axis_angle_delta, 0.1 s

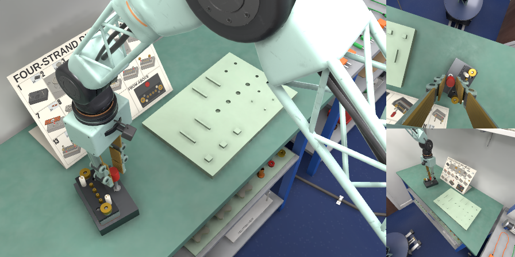R 831 99 125, 0 0 -100, -17 98 0, 35. Camera 294 377 1041, 42 -44 -79, -72 -69 0

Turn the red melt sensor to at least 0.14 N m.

position: 0.0 0.0 -0.1; rotation: 0.00 0.00 1.00 21.5
